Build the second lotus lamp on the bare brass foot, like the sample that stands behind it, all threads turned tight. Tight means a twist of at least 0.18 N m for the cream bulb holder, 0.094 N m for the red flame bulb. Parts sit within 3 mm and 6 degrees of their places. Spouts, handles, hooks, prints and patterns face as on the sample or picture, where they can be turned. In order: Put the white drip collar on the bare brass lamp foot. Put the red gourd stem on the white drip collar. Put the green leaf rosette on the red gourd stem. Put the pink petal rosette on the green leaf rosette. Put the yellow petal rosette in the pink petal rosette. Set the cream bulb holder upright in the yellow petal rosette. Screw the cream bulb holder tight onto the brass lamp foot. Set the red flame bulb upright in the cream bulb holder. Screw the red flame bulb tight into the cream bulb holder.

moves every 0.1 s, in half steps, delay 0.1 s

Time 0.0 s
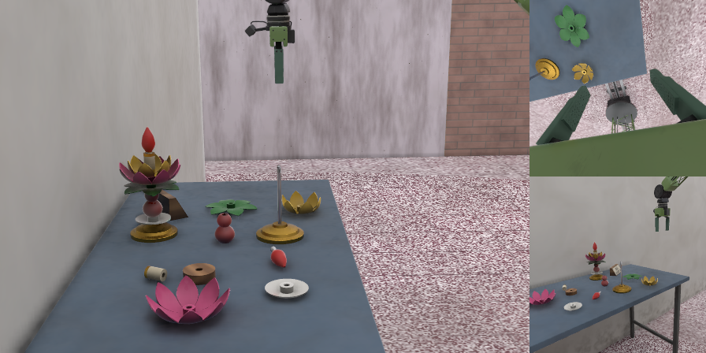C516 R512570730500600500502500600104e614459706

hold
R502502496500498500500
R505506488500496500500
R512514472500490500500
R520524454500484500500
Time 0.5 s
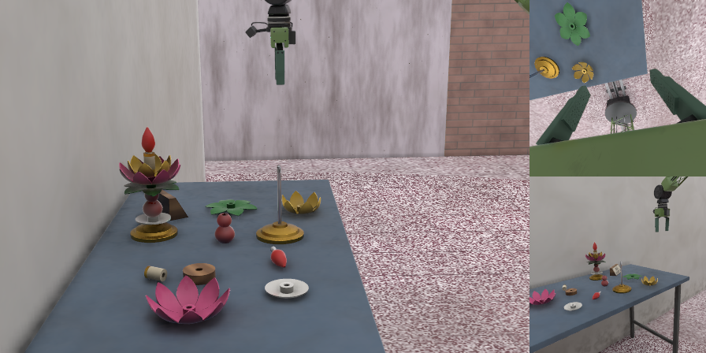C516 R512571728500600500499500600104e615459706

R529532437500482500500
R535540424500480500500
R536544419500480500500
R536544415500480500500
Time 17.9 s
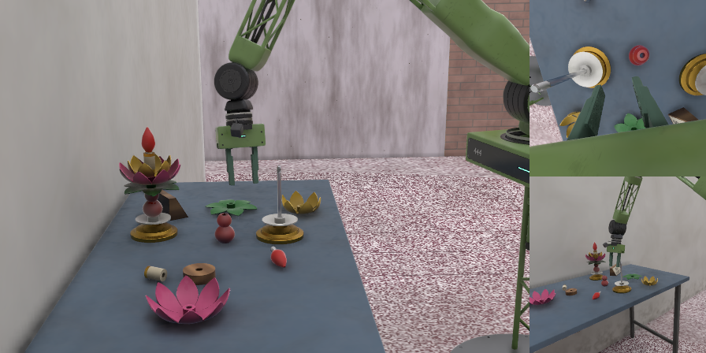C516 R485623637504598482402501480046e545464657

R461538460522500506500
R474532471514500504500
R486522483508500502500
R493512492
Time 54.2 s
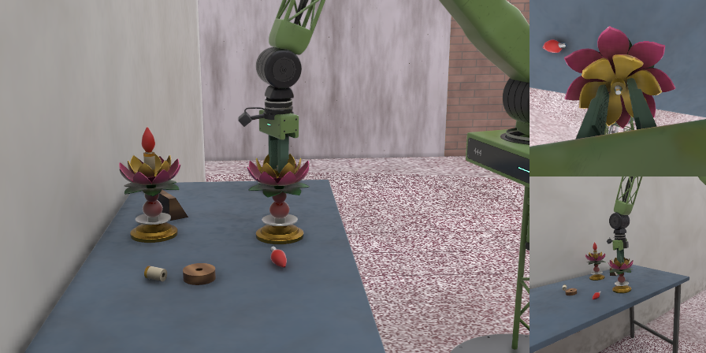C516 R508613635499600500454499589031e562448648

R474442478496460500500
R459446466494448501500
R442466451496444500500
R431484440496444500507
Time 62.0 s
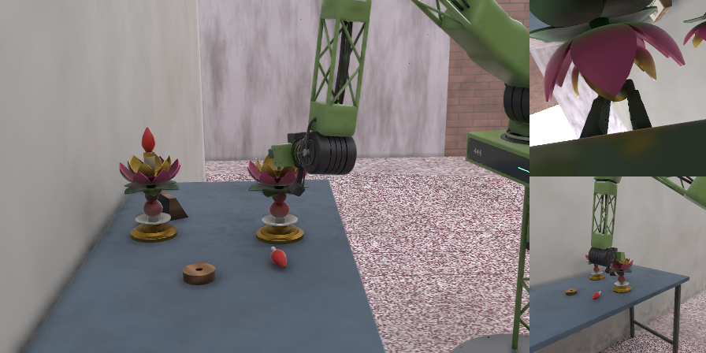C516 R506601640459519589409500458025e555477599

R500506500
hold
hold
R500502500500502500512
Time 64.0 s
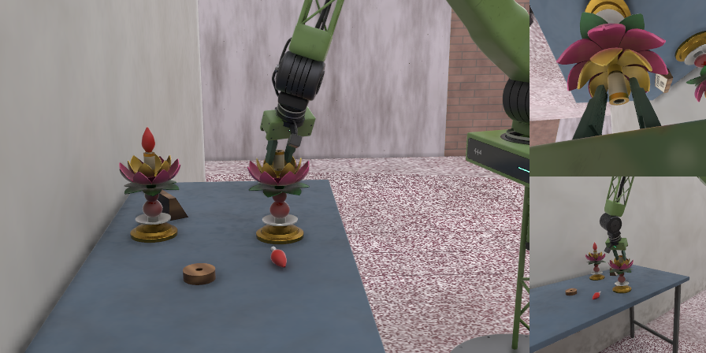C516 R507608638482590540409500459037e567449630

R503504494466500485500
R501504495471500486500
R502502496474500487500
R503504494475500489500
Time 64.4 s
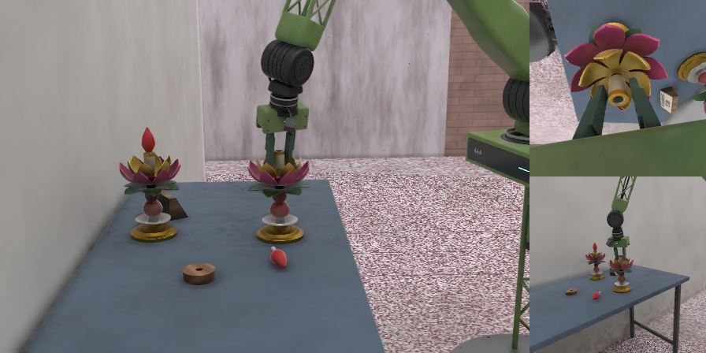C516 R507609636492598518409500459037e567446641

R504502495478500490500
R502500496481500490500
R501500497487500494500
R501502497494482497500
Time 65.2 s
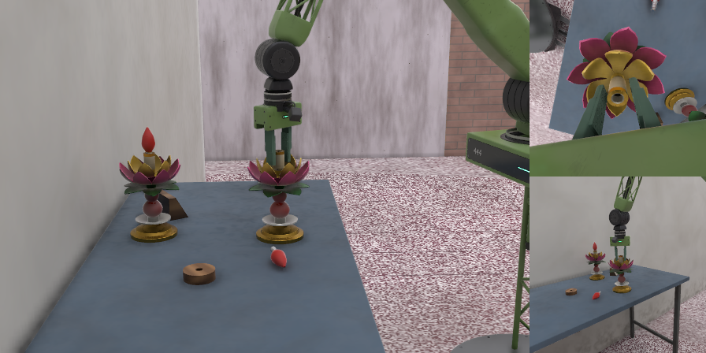C516 R508609636500600500431500428037e565446649

R500500500500420500500
R500500500500422500500
R500500500500422500500
R500500500500438500500
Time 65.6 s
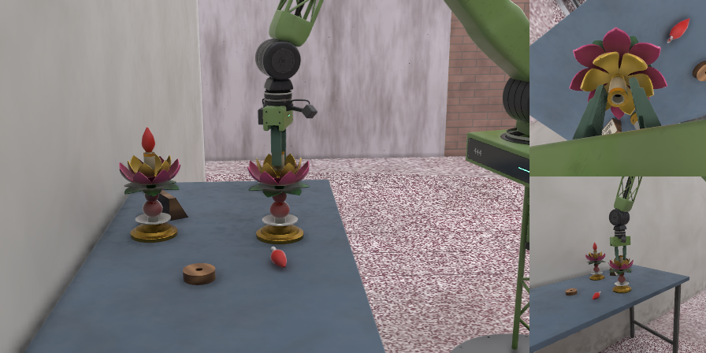C516 R508609635500600500483500401037e565446649

R500500500500470500500
hold
hold
R500500500500502500485
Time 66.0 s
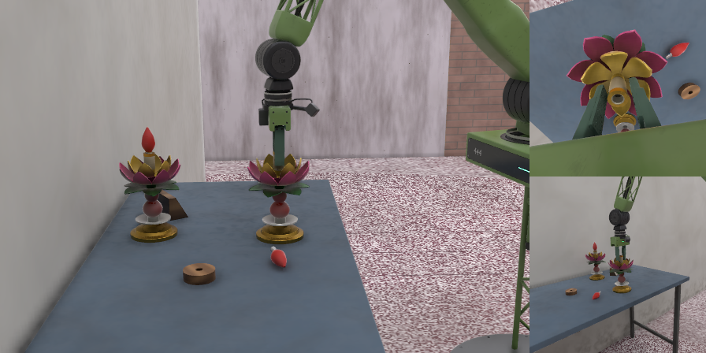C516 R508609635500600500504500400037e565446649

hold
R500500500500500500500
hold
R500500500500502500500
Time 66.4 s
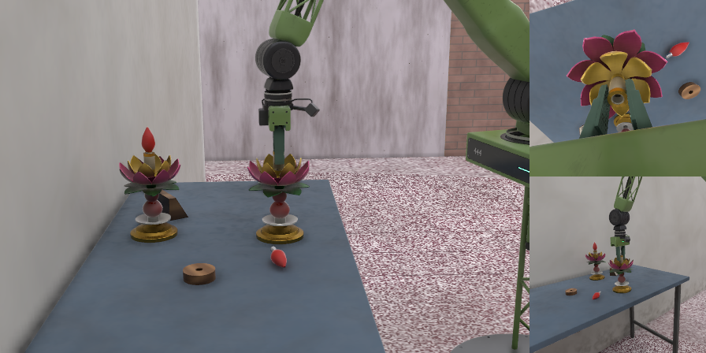C516 R508609635500600500504500400026e565446649

R500504500500516500500
R500506500500532500495
R500506500500552500500
R500506500500570500500
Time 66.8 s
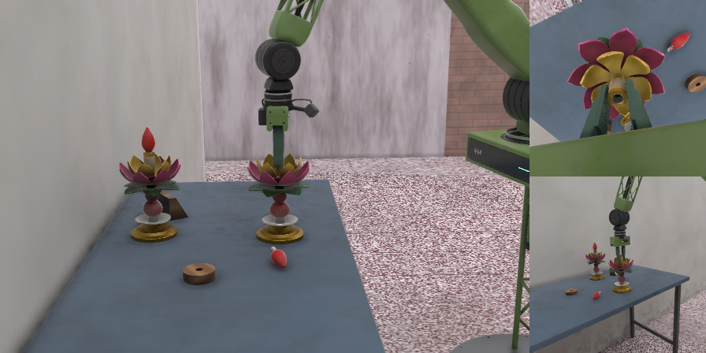C516 R508609635500600500487500401025e565446649

R500506500500578500500
R500506500500580500500
R500506500500580500500
R500506500500580500500
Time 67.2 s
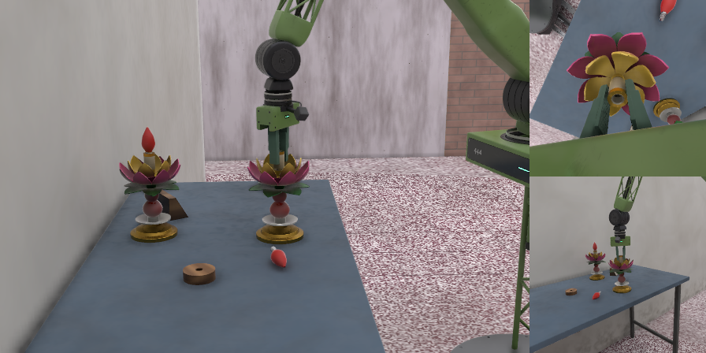C516 R508609635500600500435500424025e565446648

R500506500500580500500
R500506500500578500500
R500506500500578500500
R500506500500580500500
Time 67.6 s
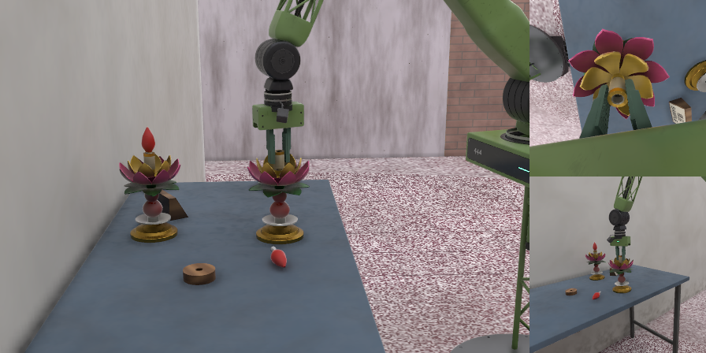C516 R508609635500600500404500473025e564446648

R500506500500580500500
R500506500500580500500
R500506500500580500500
R500506500500580500500
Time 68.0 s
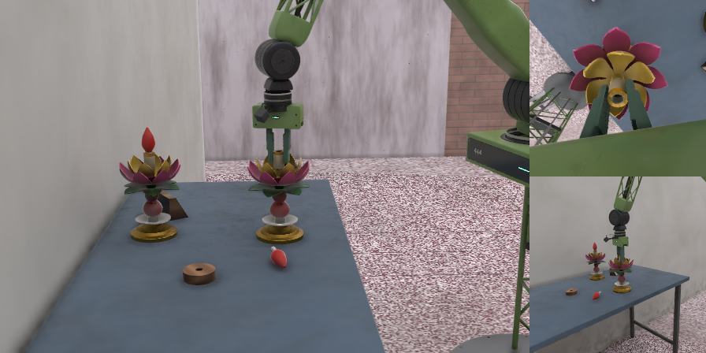C516 R508609635500600500405500531025e564446649

R500506500500580500500
R500506500500578500500
R500506500500578500500
R500506500500580500500
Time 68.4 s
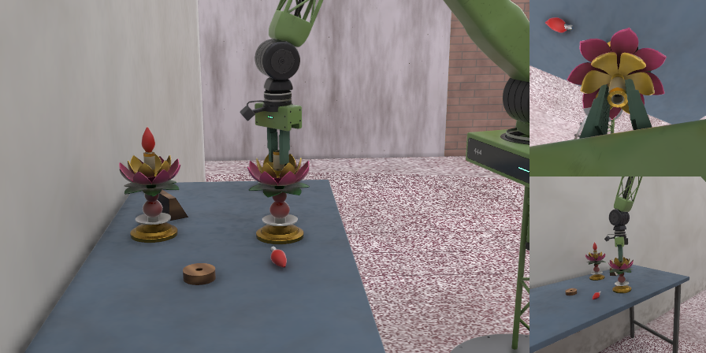C516 R508609635500600500438500579025e564446649

R500506500500580500500
R500506500500580500500
R500506500500580500500
R500506500500580500500
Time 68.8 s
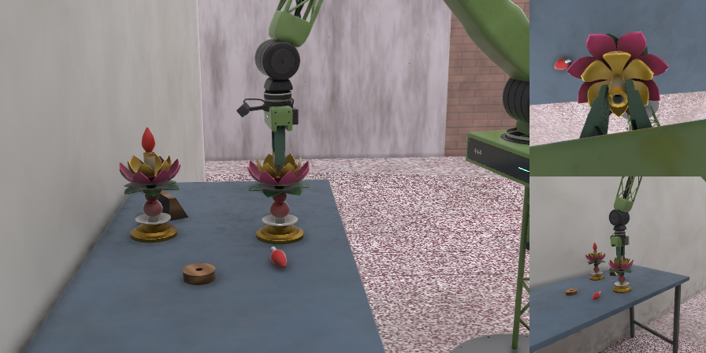C516 R508609635500600500493500600025e564446649

R500506500500580500500
R500506500500580500500
R500506500500578500500
R502506499500578500500
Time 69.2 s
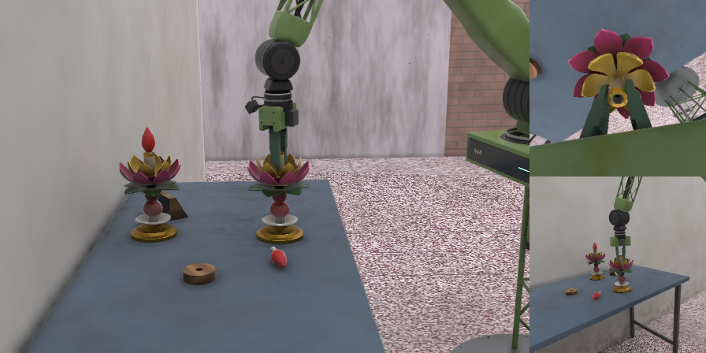C516 R508609635500600500550500587025e564446649

R502506499500580500500
R500506500500580500500
R500506500500580500500
R500506500500580500500
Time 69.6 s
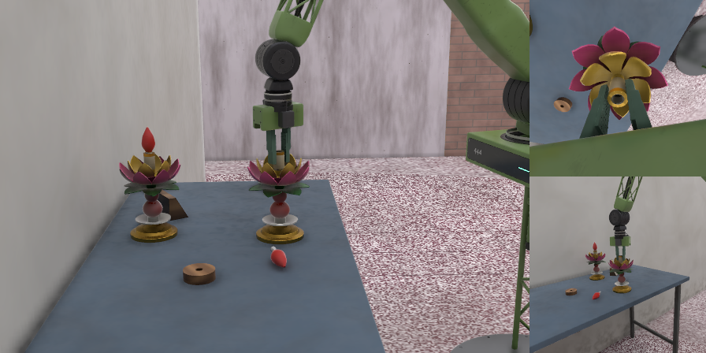C516 R508609635500600500590500544025e564446649

R500506500500580500500
R500506500500578500500
R500506500500578500500
R500506500500580500500
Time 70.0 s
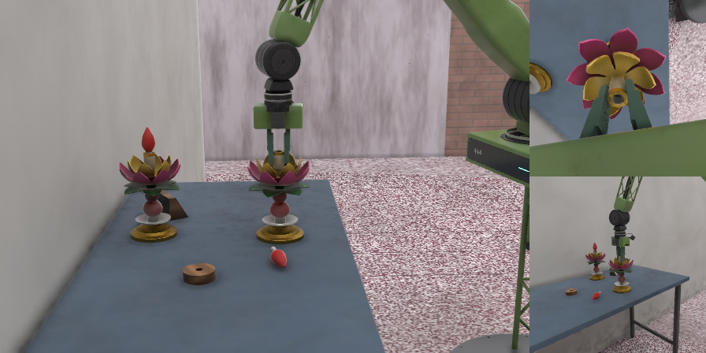C516 R508609635500600500599500487025e564446649

R500506500500580500500
R500506500500580500500
R500506500500580500500
R500506500500576500500
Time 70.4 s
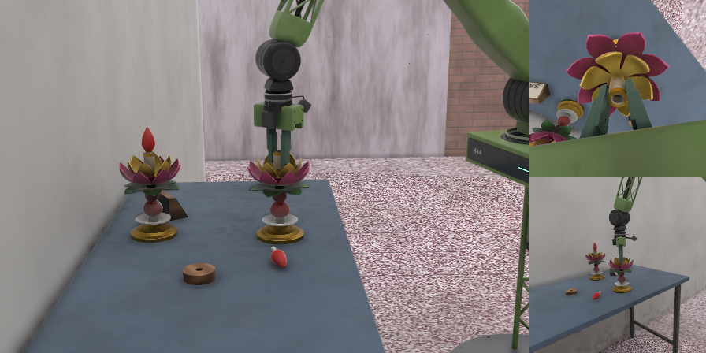C516 R508609635500600500575500433025e564446649

R500504500500560500500
R500500500500540500510
R500500500500522500509
R500500500500512500500
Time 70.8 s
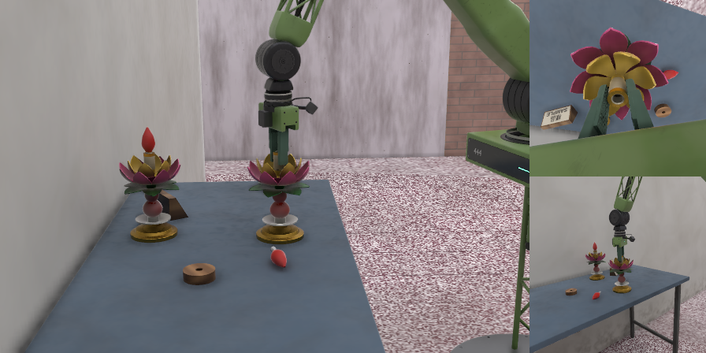C516 R508609635500600500544500410033e564446649

hold
hold
hold
hold
R500500500500468500500
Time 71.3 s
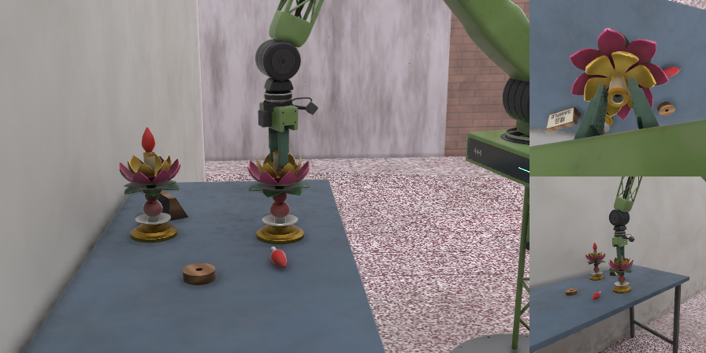C516 R508609635500600500541500409034e564446649

R500500500500434500500
R500500500500422500500
R500500500500422500500
R500500500500422500500
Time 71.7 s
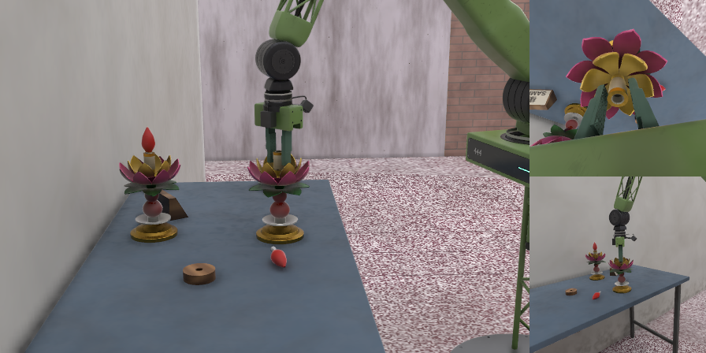C516 R508609635500600500577500437034e565446649

R500500500500424500500
R500500500500424500500
R500500500499422498500
R500500500499422498500
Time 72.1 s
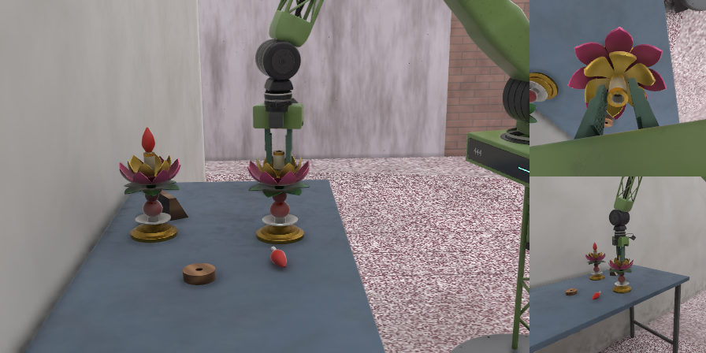C516 R508609635500600500599500490034e565446649

R500500500500422500500
R500500500500422500500
R500500500500422500500
R500502500500422500500
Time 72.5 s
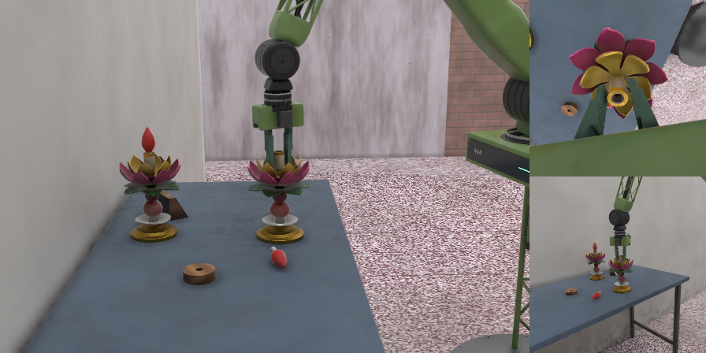C516 R508609635500600500588500547034e564446649

R500500500500424500500
R500500500500424500500
R500500500500422500500
R500500500500422500500
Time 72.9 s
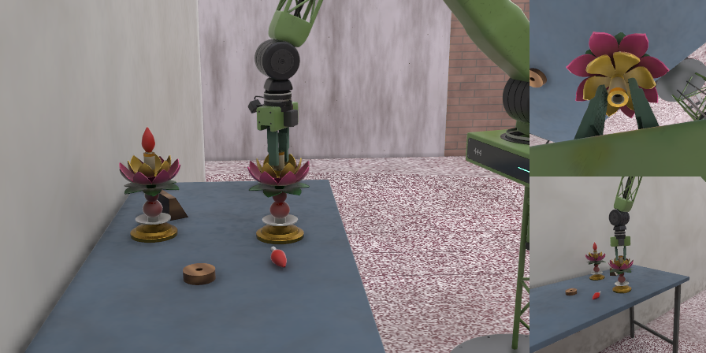C516 R508609635500600500548500588034e564446649

R500500500500422500500
R500500500500422500500
R500500500500422500500
R500500500500424500500
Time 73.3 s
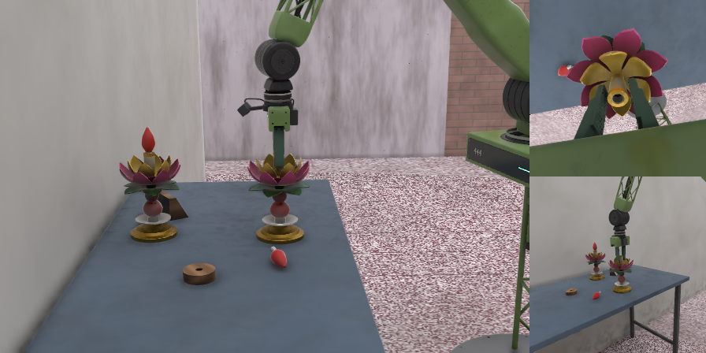C516 R508609635500600500491500600034e564446648

R500500500500424500500
R500500500500422500500
R500500500500422500500
R500500500500422500500
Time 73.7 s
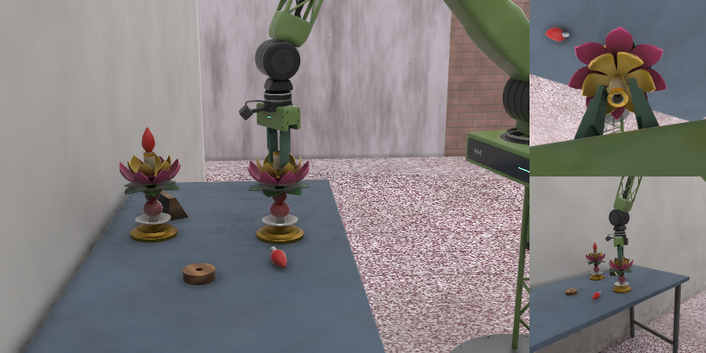C516 R508609635500600500437500578034e564446648

R500500500500422500500
R500500500500424500500
R500500500500424500500
R500500500500422500500
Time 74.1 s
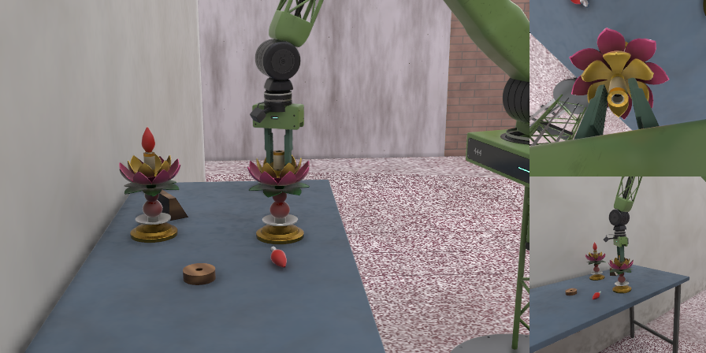C516 R508609635500600500405500530034e564446648

R500500500500422500500
R500500500500422500500
R500500500500422500500
R500500500500422500500
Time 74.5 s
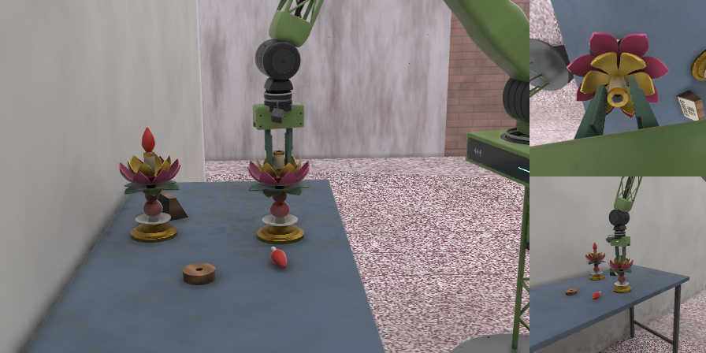C516 R508609635500600500404500472034e565446648

R500500500500424500500
R500500500500424500500
R500500500500422500500
R500500500500422500500
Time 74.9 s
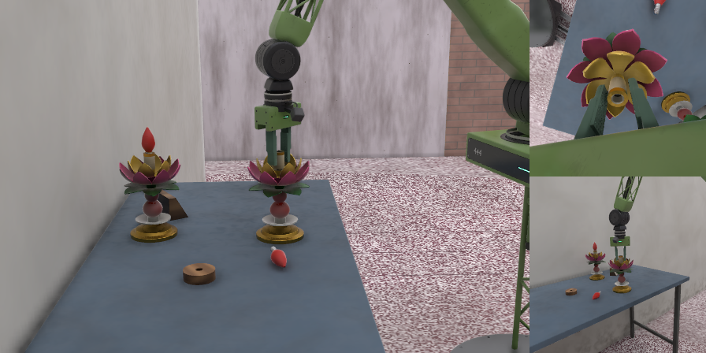C516 R508609635500600500435500424034e565446649

R500500500500422500500
R500500500500422500500
R500500500500428500488
R500500500500452500500
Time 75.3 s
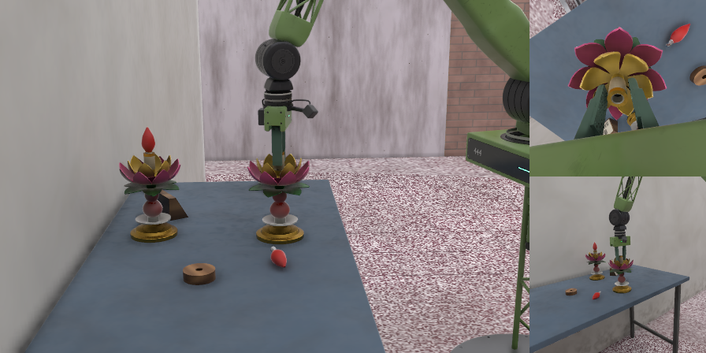C516 R508609635500600500489500401034e565446649

R500500500500478500500
hold
hold
R500500500500500500495
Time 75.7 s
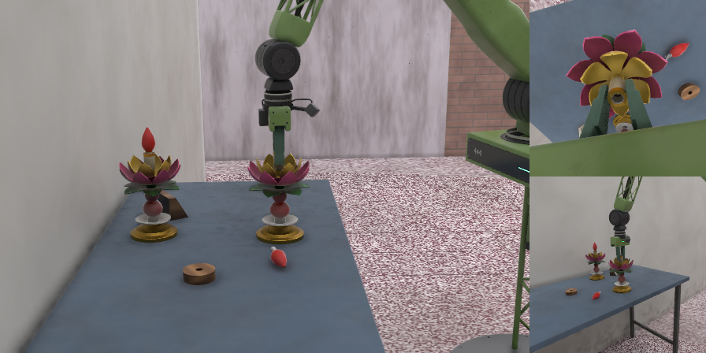C516 R508609635500600500505500400026e565446649

hold
hold
R500504500500516500500
R500506500500534500500
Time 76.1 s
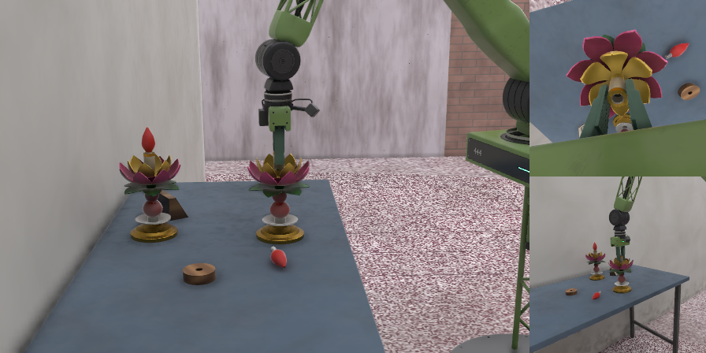C516 R508609635500600500503500400025e565446649

R500506500500554500500
R500506500500570500500
R500506500500578500500
R500506500500580500500
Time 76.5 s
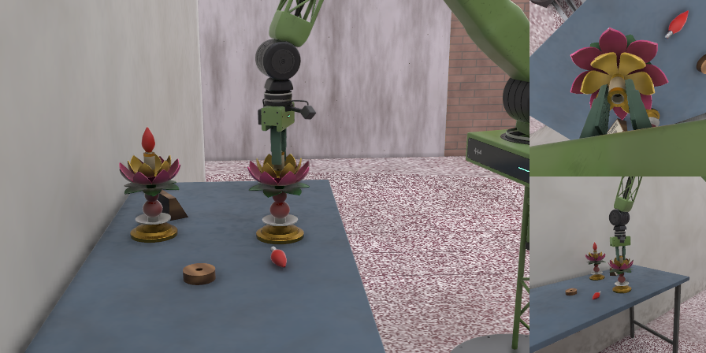C516 R508609635500600500461500408025e564446649

R500506500500580500500
R500506500500580500500
R500506500500580500500
R500506500500580500500
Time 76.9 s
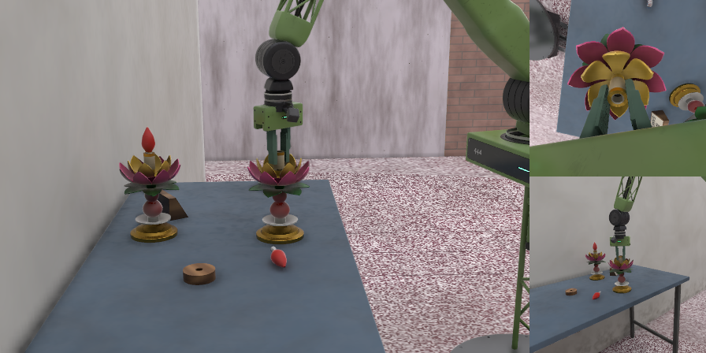C516 R508609635500600500416500446025e564446649

R500506500500580500500
R500506500500580500500
R500506500500580500500
R500506500500578500500
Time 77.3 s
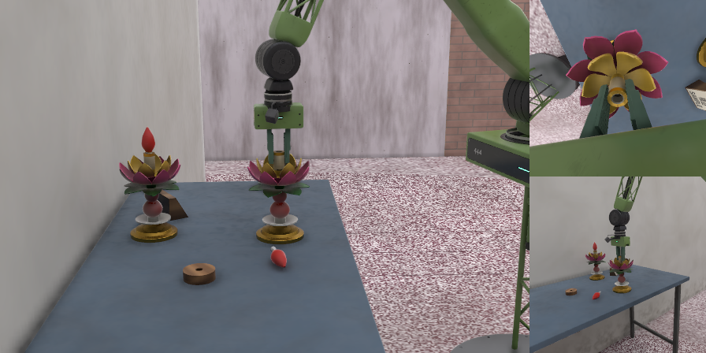C516 R508609635500600500400500502025e564446648

R500506500500578500500
R500506500500580500500
R500506500500580500500
R500506500500580500500
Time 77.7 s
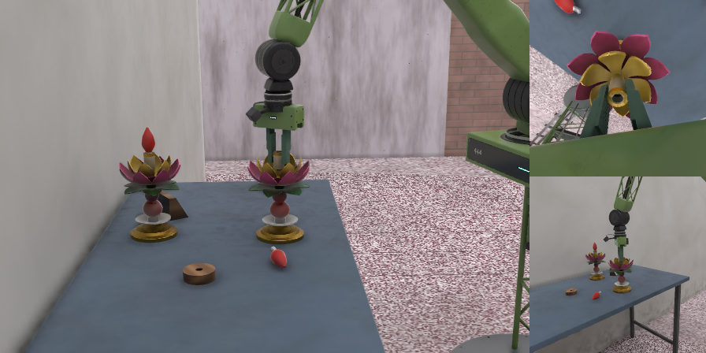C516 R508609635500600500418500557025e564446648

R500506500500580500500
R500506500500580500500
R500506500500580500500
R500506500500580500500
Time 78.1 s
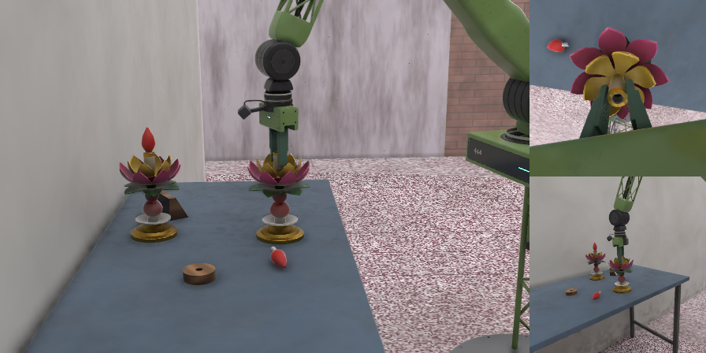C516 R508609635500600500464500593025e564446648

R500506500500580500500
R500506500500578500500
R500506500500578500500
R500506500500580500500
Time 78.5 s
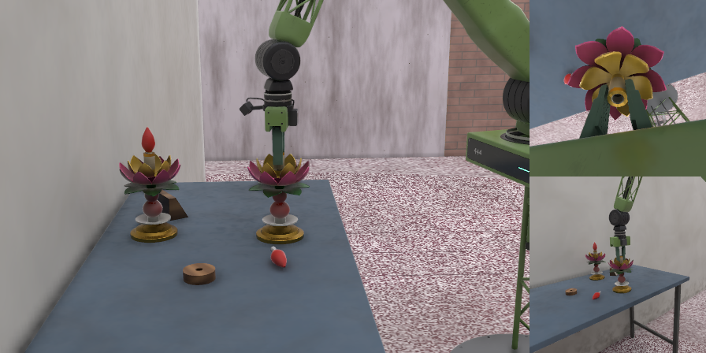C516 R508609635500600500522500598025e564446648

R500506500500580500500
R500506500500580500500
R500506500500580500500
R500506500500580500500
